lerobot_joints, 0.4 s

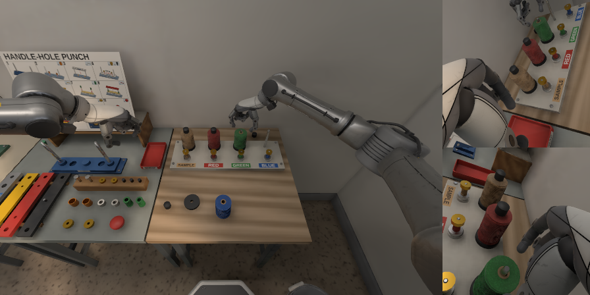R joints 59 38 -50 84 84 -64 -15, 711 -88 128, -12 6 -99, 44 90 0, 39, tips 13 13 129, 16 89 130, 7 47 80, -11 43 71. L joints 85 92 -99 131 78 -30 18, 548 301 222, 0 0 -100, -71 71 0, 24, tips 15 -23 122, 17 -79 124, 7 -47 80, -11 -43 71. Torso joints 752. Base. Head 0 48. Camera 135 1 648, 67 0 -75, 0 -100 0
{"right_j1.pos": 58.7, "right_j2.pos": 37.9, "right_j3.pos": -50.2, "right_j4.pos": 83.7, "right_j5.pos": 84.3, "right_j6.pos": -63.7, "right_j7.pos": -15.4, "right_grip.pos": 37, "right_thumb_x.pos": 12.9, "right_thumb_y.pos": 13.0, "right_thumb_z.pos": 128.6, "right_index_x.pos": 16.5, "right_index_y.pos": 88.9, "right_index_z.pos": 129.7, "right_middle_x.pos": 6.7, "right_middle_y.pos": 47.2, "right_middle_z.pos": 80.1, "right_ring_x.pos": -10.8, "right_ring_y.pos": 43.4, "right_ring_z.pos": 71.0, "left_j1.pos": 84.9, "left_j2.pos": 91.9, "left_j3.pos": -99.0, "left_j4.pos": 131.1, "left_j5.pos": 78.3, "left_j6.pos": -29.8, "left_j7.pos": 17.6, "left_grip.pos": 23, "left_thumb_x.pos": 15.2, "left_thumb_y.pos": -23.0, "left_thumb_z.pos": 121.9, "left_index_x.pos": 16.8, "left_index_y.pos": -78.6, "left_index_z.pos": 123.6, "left_middle_x.pos": 7.1, "left_middle_y.pos": -46.9, "left_middle_z.pos": 80.0, "left_ring_x.pos": -10.7, "left_ring_y.pos": -43.1, "left_ring_z.pos": 71.4, "t1.pos": 751.6, "forward.pos": 0.0, "left.pos": 0.0, "turn_left.pos": 0.0, "pan.pos": -0.1, "tilt.pos": 48.0}

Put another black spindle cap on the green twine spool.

{"right_j1.pos": 58.1, "right_j2.pos": 37.1, "right_j3.pos": -50.4, "right_j4.pos": 75.5, "right_j5.pos": 80.9, "right_j6.pos": -59.6, "right_j7.pos": -19.4, "right_grip.pos": 20, "right_thumb_x.pos": 15.6, "right_thumb_y.pos": 25.6, "right_thumb_z.pos": 122.2, "right_index_x.pos": 16.5, "right_index_y.pos": 78.7, "right_index_z.pos": 123.3, "right_middle_x.pos": 6.7, "right_middle_y.pos": 47.2, "right_middle_z.pos": 80.4, "right_ring_x.pos": -11.3, "right_ring_y.pos": 43.1, "right_ring_z.pos": 71.1, "left_j1.pos": 84.9, "left_j2.pos": 91.9, "left_j3.pos": -99.0, "left_j4.pos": 131.0, "left_j5.pos": 78.3, "left_j6.pos": -29.8, "left_j7.pos": 17.5, "left_grip.pos": 23, "left_thumb_x.pos": 15.1, "left_thumb_y.pos": -22.5, "left_thumb_z.pos": 121.7, "left_index_x.pos": 16.8, "left_index_y.pos": -78.9, "left_index_z.pos": 123.6, "left_middle_x.pos": 7.1, "left_middle_y.pos": -46.9, "left_middle_z.pos": 80.1, "left_ring_x.pos": -10.7, "left_ring_y.pos": -43.1, "left_ring_z.pos": 71.5, "t1.pos": 751.6, "forward.pos": 0.1, "left.pos": 0.0, "turn_left.pos": 0.0, "pan.pos": -0.1, "tilt.pos": 48.0}
